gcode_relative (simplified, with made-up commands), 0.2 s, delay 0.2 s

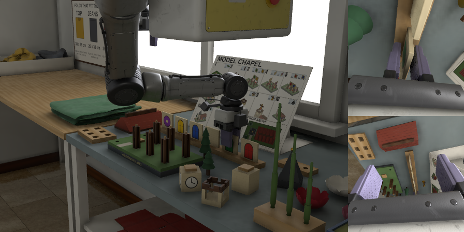R 640 -200 309, 0 0 -100, 0 -100 0, 94. L 144 -190 50, 0 0 -100, 0 -100 0, 20. Base. Camera -730 705 459, 76 -59 -26, -61 -79 1

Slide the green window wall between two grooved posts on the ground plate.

T2 G91 G1 X0.0 Y0.0 Z0.0 A0.0 B0.0 C0.0 S0.0
